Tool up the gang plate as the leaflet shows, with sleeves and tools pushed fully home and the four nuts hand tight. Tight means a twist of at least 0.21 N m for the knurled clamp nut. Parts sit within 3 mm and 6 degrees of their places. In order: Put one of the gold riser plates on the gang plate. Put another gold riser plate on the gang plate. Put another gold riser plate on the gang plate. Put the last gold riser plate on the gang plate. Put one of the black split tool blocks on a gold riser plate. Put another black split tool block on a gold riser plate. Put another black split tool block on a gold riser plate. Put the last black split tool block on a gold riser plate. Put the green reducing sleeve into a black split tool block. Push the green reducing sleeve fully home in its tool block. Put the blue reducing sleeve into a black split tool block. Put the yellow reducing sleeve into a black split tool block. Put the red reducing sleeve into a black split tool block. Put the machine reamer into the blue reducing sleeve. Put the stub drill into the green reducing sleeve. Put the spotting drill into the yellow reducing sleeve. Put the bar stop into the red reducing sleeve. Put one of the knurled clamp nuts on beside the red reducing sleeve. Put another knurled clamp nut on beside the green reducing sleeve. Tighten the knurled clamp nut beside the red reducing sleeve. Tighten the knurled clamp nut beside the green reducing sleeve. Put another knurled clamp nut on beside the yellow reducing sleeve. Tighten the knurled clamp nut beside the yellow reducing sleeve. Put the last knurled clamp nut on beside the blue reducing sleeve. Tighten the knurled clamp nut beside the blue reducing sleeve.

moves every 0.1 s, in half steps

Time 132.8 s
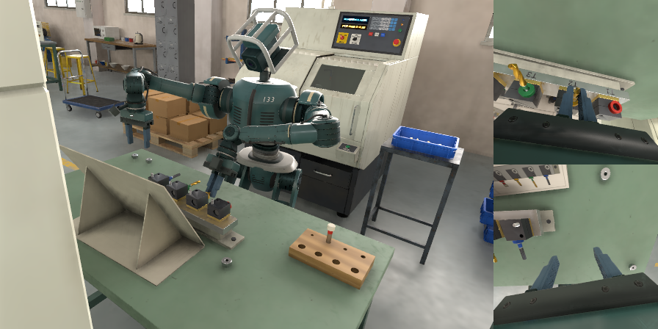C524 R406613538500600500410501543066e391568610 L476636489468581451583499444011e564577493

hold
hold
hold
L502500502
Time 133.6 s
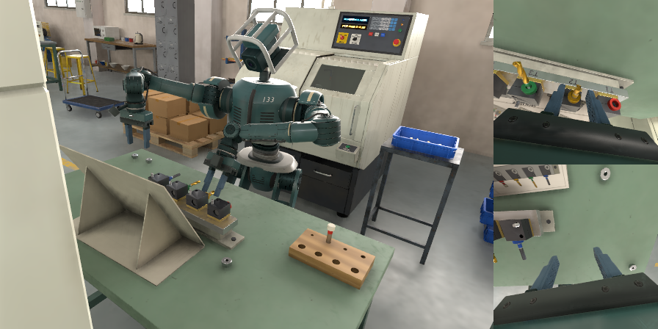C524 R406614538501600500410501543066e391568610 L477633491468581451583499444040e564576493

L515452509502498502500
L521446496505490507500
L554452482514470525500
L589460470524450543500
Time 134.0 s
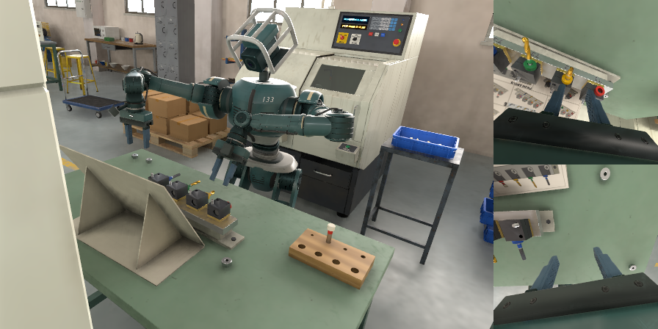C524 R405614538501600500410501543066e391568610 L486622489464580452590515458040e574572493

L613470462534436555500
L620478459540430560500
L624484458544428561500
L626488456545428561500e655528594
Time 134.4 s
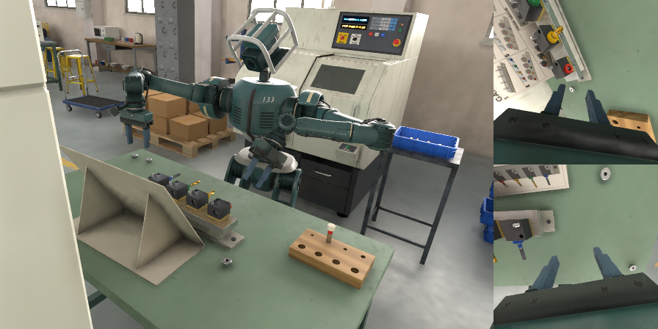C524 R406614538501600500410501543066e391568610 L513617480453575454578560517040e610581503

L624494456548430560500
L627496455552432561500
L625502454554434559500
L625508452556436559500
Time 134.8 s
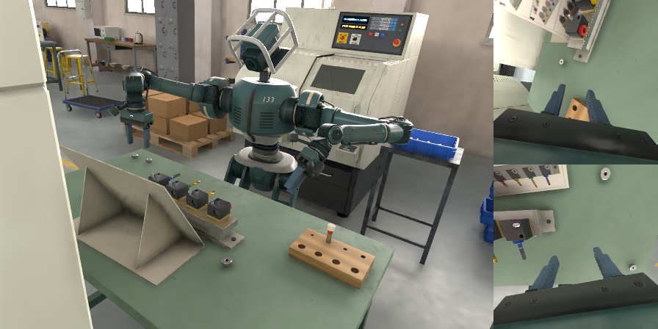C524 R406614538501600500410501543066e391568610 L541617470442568456523566572040e636585528

L623514450556438559500
L621524449558440558500
L613540450563444557500
Re500500502 L596554453559448552500e507508520
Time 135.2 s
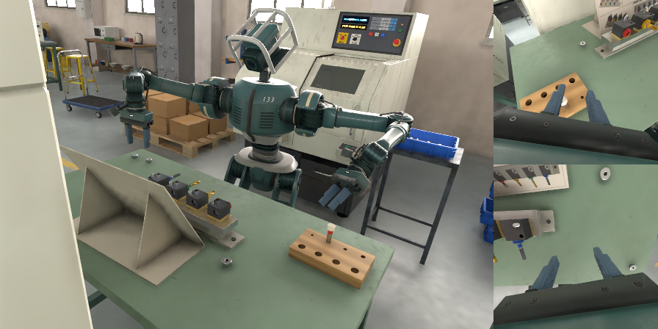C524 R406614538501600500410501543066e391568610 L567624459432560457464523590040e644584545

L562558463544462537500
L529550477526480523500
L508530491510492510500
L500510498
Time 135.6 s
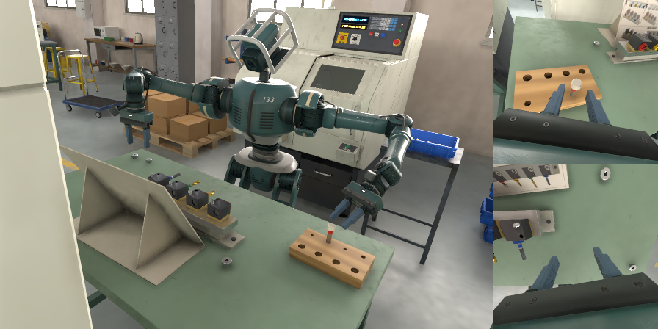C524 R406614538501600500410501543066e391568610 L574633455429556458449501586040e644586544

L498502502500500498500
hold
L500500500500500500500
hold
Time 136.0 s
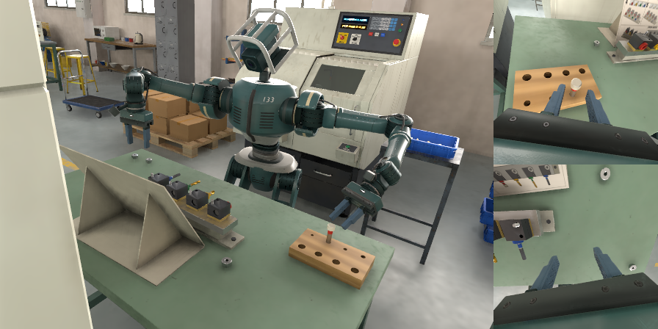C524 R406614538501600500410501543066e391568610 L574633455429557458449501586040e644585544

hold
L487508493
L476516485
L473522483
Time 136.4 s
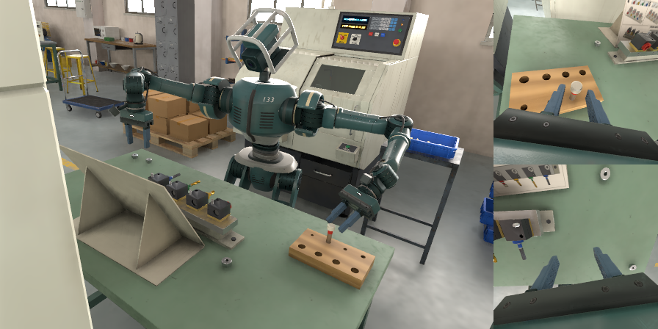C524 R406614538500600500410501543066e391568610 L571635453429557458449501586040e643586541

L474520485
L485512491
hold
hold
L500500500500500500460
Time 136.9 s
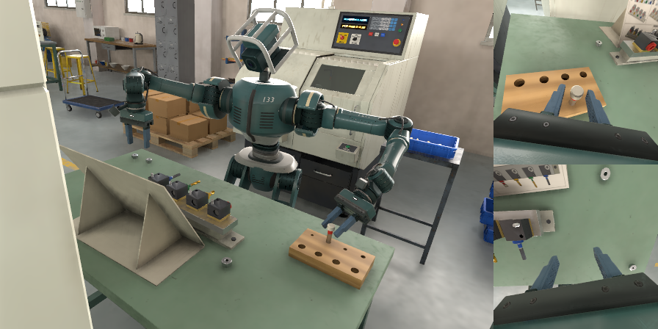C524 R406614538500600500410501543066e391568610 L568637451429557458449501586040e641586538

hold
L498500500
hold
hold
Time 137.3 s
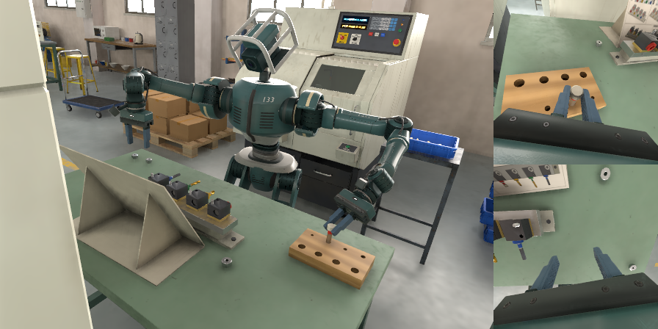C524 R406614538501600500410501543066e391568610 L567637451429557458449501586021e641586537

hold
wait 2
L500474500
L498450502498502498500
L482448511486510487500
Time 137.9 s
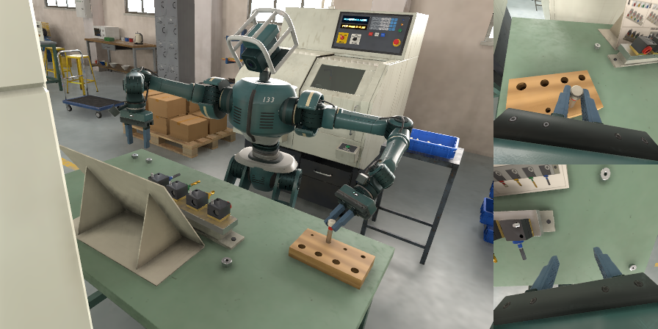C524 R406614538501600500410501543066e391568610 L567632451430557458450502586021e642586539

L463458526472522476500
L442474540454540461500
L427486551441554446500
L421496554436560441500
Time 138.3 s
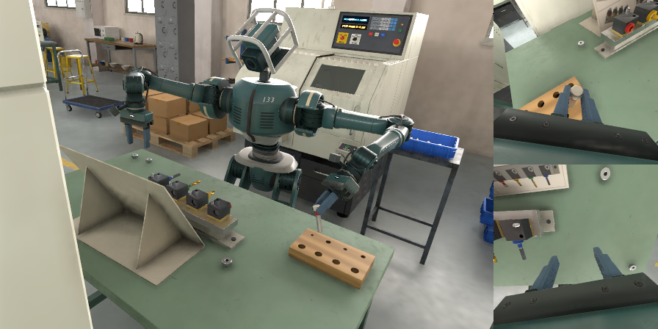C524 R406614538500600500410501543066e391568610 L555626459436563457481542589021e641585538

L421500554438564442500
L421506554440566440500
L421508552442566438500
L421510552446570439500e451496424
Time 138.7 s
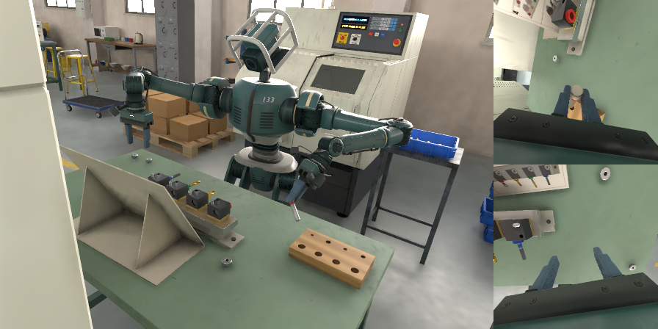C524 R406614538500600500410500543066e391568610 L538627471446571455547570554021e635586527

L419512550449572437500e436490417
Re500500500 L420514548451572438500e419488412
L420518548455572439500e404488413
L421518544457574437500e385482417
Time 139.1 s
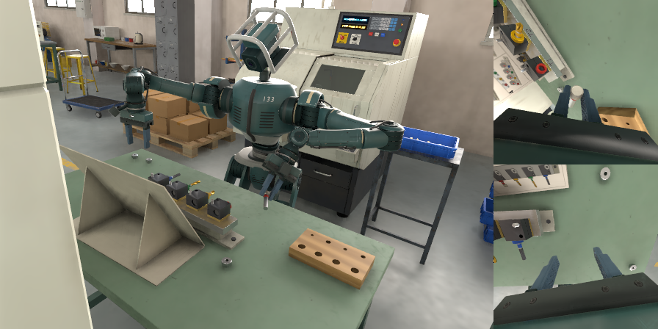C524 R406614538500600500410500543066e391568610 L520630482457577454589544491021e618583508

L422522538460574440500e379478429
L430526526471560450500
L445524512480542466500
L471516505491522482500
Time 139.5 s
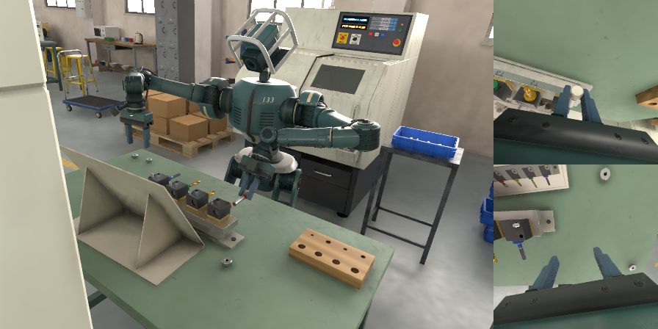C524 R406614538501600500410501543066e391568610 L504635488467581452584502445021e595580496

hold
hold
L502498500500500502500
hold
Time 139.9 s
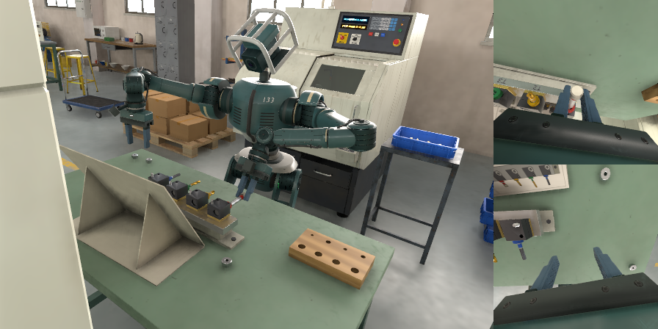C524 R406614538500600500410501543066e391568610 L503636488467582452582500443021e593580496

L500500500
hold
L498498498
L497496495498502500500
L495496495
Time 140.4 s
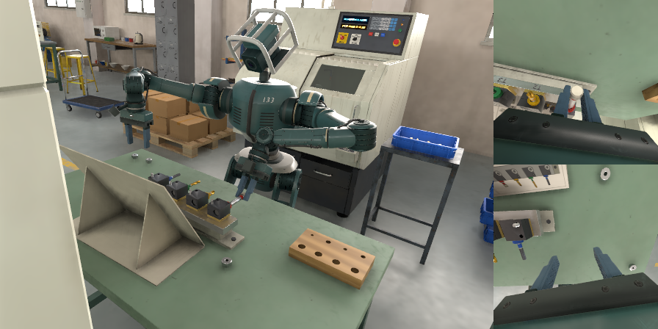C524 R406614538501600500410501543066e391568610 L503636487467581452582499442021e593579496

L495500495500500500500
L495500495
L495500493
L496500491
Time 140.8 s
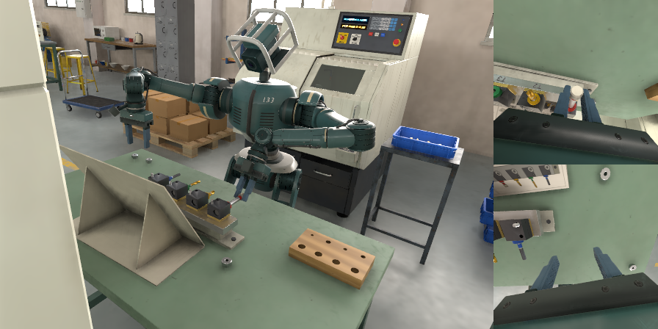C524 R406614538501600500410501543066e391568610 L502636486467581452582499442021e592579495

L496500491
L497500495
hold
hold
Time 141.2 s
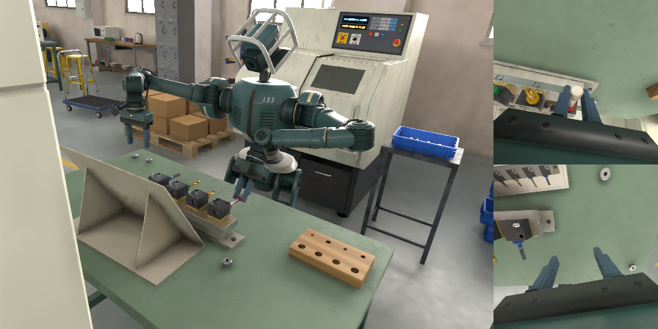C524 R406614538501600500410501543066e391568610 L501636485467581452582499442021e592579495

L490500486
L479498472
L474498467500498500500
L475500469
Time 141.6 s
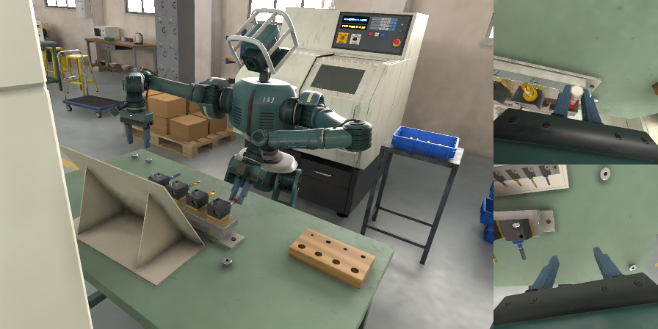C524 R406614538501600500410501543066e391568610 L497635480467582452582499443021e588580494

L482500476500498500500
L490500486
L495500493
hold
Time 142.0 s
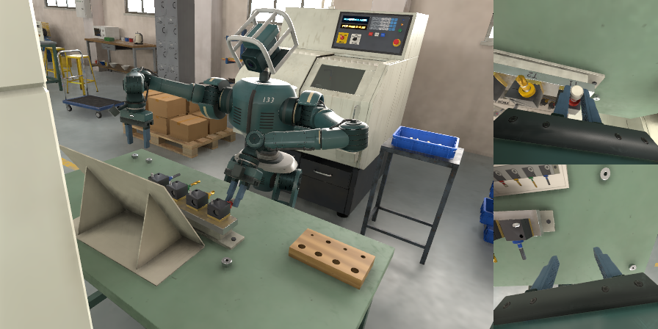C524 R406613538500600500410501543066e391568610 L495635476468582452582499443021e586580494

L496500497
hold
hold
R490496522500500500480 L497500495500500502519
R476492550
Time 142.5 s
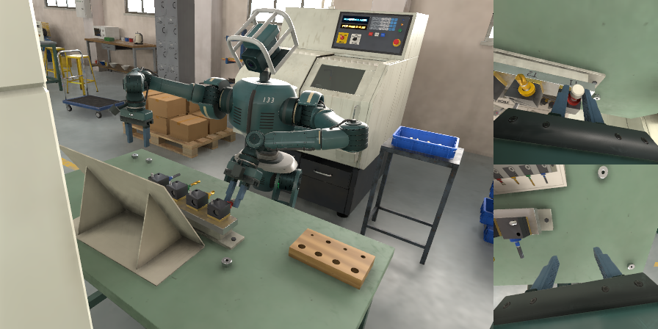C524 R404613541500600500410500543061e390569612 L494635476467581452582500443030e586580494

R465504579 L500500500
R459522598 L503494505498500500511
R456536606 L506482511
R456542606 L510466514500498500500
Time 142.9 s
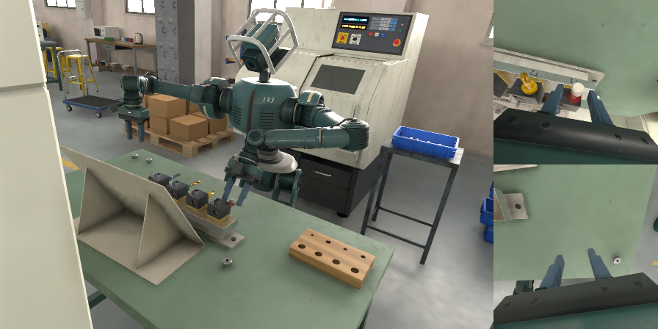C524 R397617560500600499410501543046e390578632 L495634477467581451582499443046e587579494

R456546604 L507452505504496503500
R457550602 L502448490509488508500
R457554598 L498464467521462518500
R459558598 L496484446535438531500e496502499
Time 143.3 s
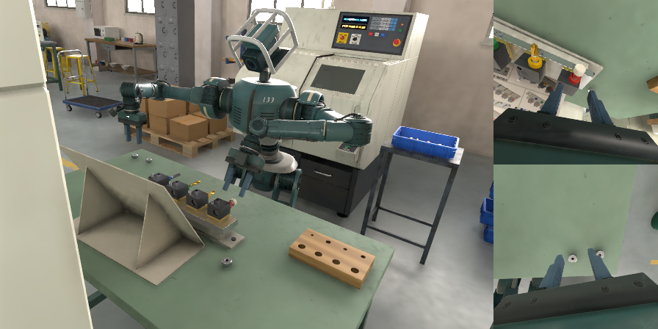C524 R387629583500600499410501543046e398589654 L496624475468583454589510456046e588576495

R460562592e555544577 L496502434542424536500
R464564585e552538561 L497512430546416539500
R472556564 L495520430546412537500
R482546541 L495522430545410533500
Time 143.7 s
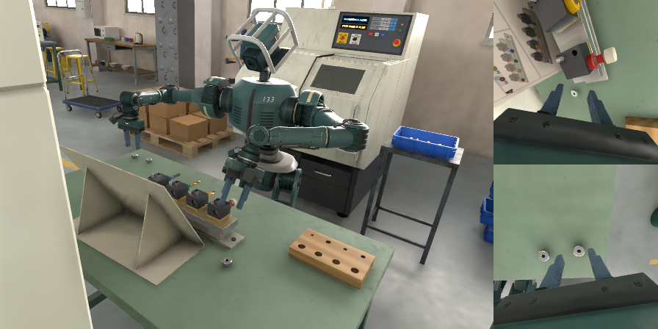C524 R379643602500600499410501543046e409597668 L495626458469588465584542533046e586580494

R492526519 L496524432545410531500
L496528432545408531500
L496530434544408527500
L496532436543408522500
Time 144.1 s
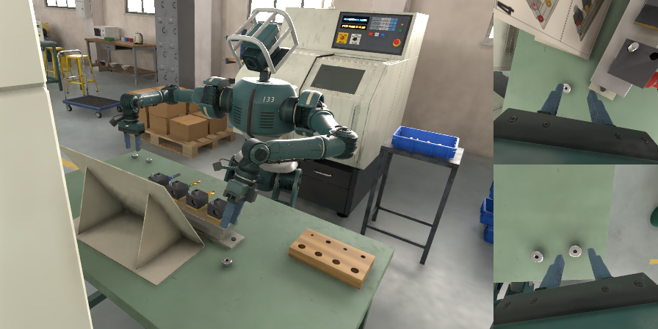C524 R379646603500600500410500543046e411597670 L494632445470592475538536585046e577585492

L497536438541408520500
L499542443541408518500
L496542455534422513500
R500500500500500498500 L498540467525442509500
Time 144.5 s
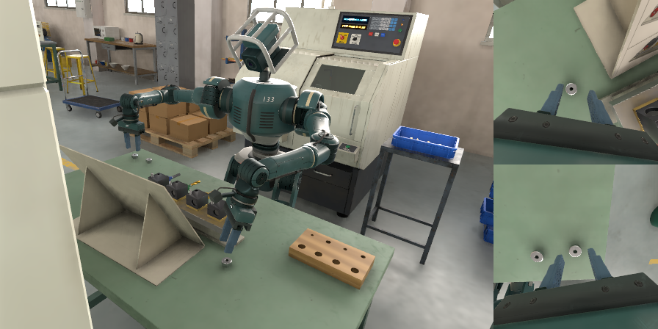C524 R379646603500600500410500543046e411597670 L493642432471595486467504594046e564590493

L499524482511470504500
L501508494502490500500
hold
hold
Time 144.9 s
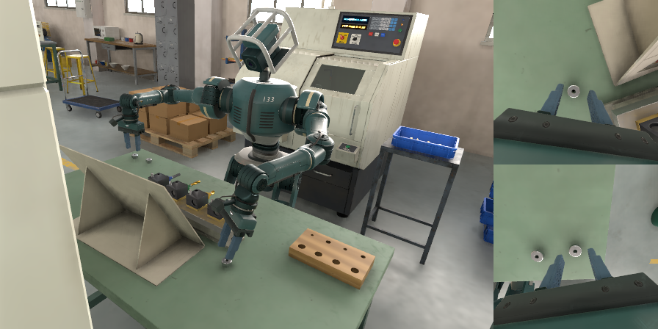C524 R379646603501600500410501543046e411597670 L494644431471595486458501591046e560592493

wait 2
R500500498 L500500500
R498502498
R498502498
hold
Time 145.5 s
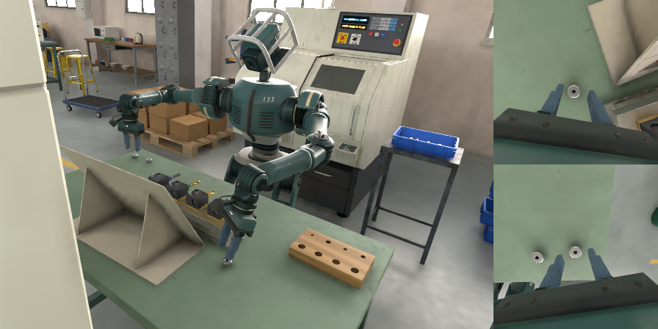C524 R379646603501600500410501543046e410597670 L494644431472595486458501591046e561591493

hold
R504516503500498500500 L500516500
R505534505 L502532500
R506540503 L502538500502500500500
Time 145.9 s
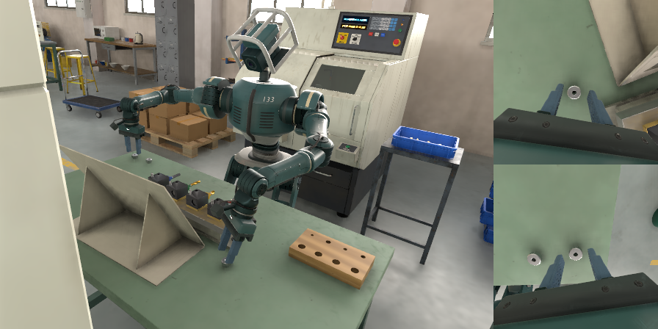C524 R379651603501600500409501542046e411597670 L494649431472595486458501591046e560593493

R502534500e504508503 L502534498
R500520500e502508500 L500522500
hold
hold
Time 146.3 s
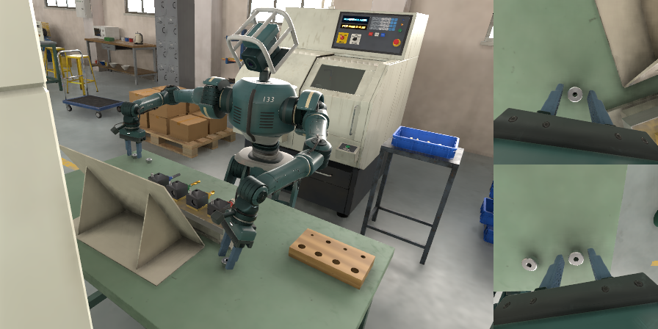C524 R380654603501600500409501542046e411598670 L494653431471595487458500591046e560595494

R500500500500500500468 L500500500500500500468
hold
hold
hold
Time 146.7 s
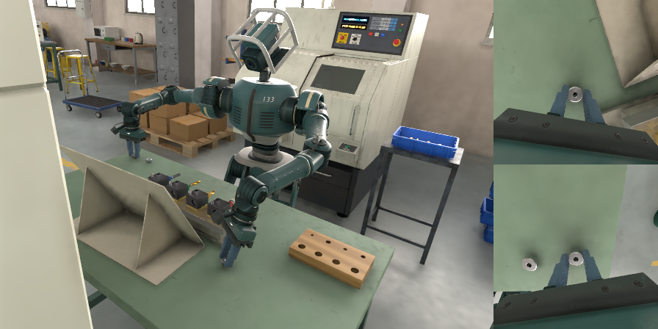C524 R380654603501600500409501542027e411598670 L494653431471595487458500591027e560595494

hold
hold
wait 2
R505480493 L497474504500496500500
R512460480 L495446513500492500500
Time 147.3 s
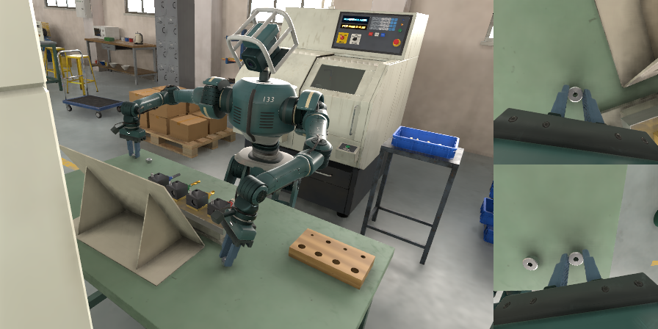C524 R380653603501600500409501543026e411597670 L494651431472595487457500590026e560595493

R530448449500502500500 L487422538500480500500
R550446420500506500500 L478410563502468498500
R561450402500506500500 L471408580502462498500
R565454394500506500500 L469414588500462498500
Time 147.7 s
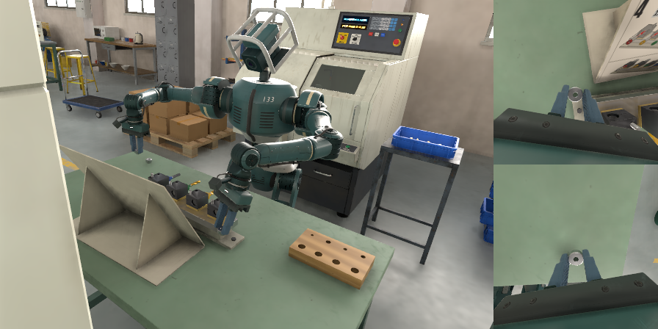C524 R388642590500600500411500545026e402592660 L490634441474595482442500582026e567585492

R568456389500506500500 L466422595500462498500
R570460387498506500500 L466434595500462500500
R570464387498506500500 L471464580500470500500
R570466387498506498500e477436372 L479492557502480500500
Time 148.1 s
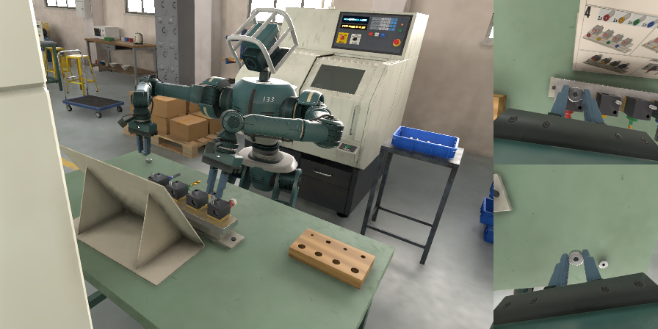C524 R404632562500600500413500549026e391580634 L482618463481595474420501561026e565577493

R568468385498506498500 L488504530
R566466384498506500500 L496502509500498500500
R568470387500506500500
R570472385498506500500
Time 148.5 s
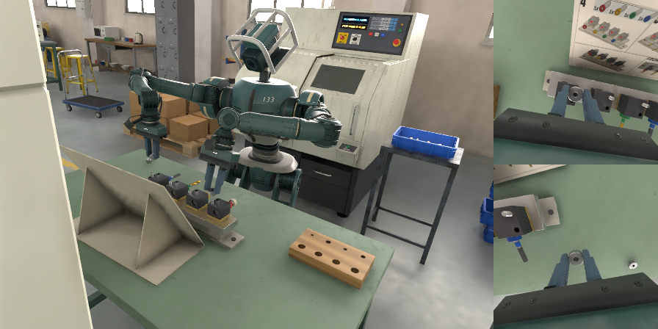C524 R419625536501600501415500553026e391568605 L481619467482595474418500557026e564577493

R569474383498506500500 L500500500
R569478383498506500500e555472380
R569480381498506500500e566476384
R566486386498506502500
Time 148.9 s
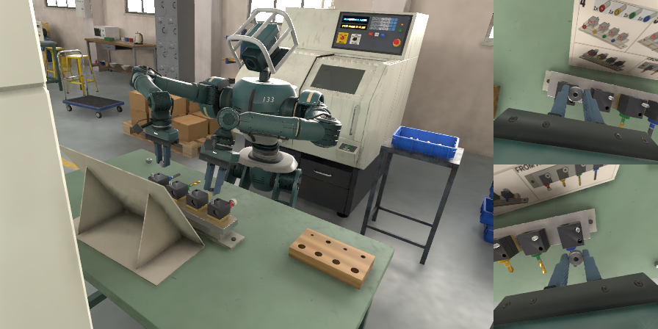C524 R435619511501600501418500557026e403562577 L481619467482595474418500557026e564577493

R554500406498504502500
R538510430498504500500
R517508463
hold
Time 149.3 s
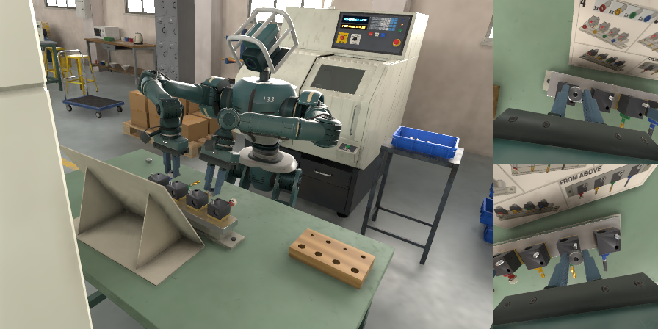C524 R444620495501600501419500559026e415563563 L481619466482595474418500557026e564577493

hold
hold
hold
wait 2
R498500500
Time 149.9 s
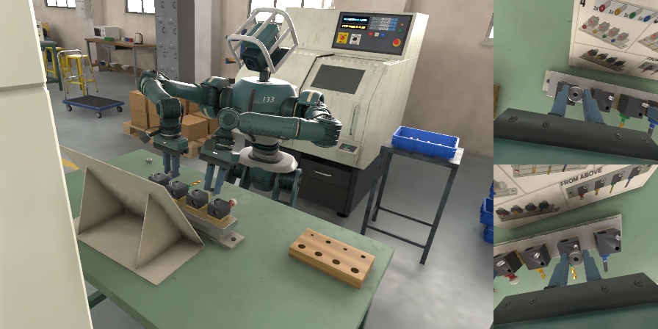C524 R444620495501600500419501559026e415563563 L481619467482595474418500557026e564577493

hold
hold
hold
R496508497 L500510502
R495516495498498500500 L500520502
